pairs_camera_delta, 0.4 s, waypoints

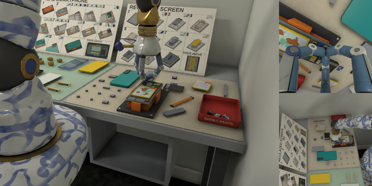R 22 -49 757, -2 90 43, 35 -39 85, 4, tips 0 -9 132, 9 5 133, -9 5 133. Base. Camera 324, 3 -91 -42

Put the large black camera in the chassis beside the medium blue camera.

position x=+0 y=+1 z=+2 rotation rx=-0.2 ry=-0.1 rz=+0.1 grip=-3 thumb thumb_x=+0 thumb_y=+2 thumb_z=-2 index index_x=-3 index_y=-1 index_z=-2 middle middle_x=+3 middle_y=-2 middle_z=-3 | base forward=+0 left=+0 turn_left=+0.0
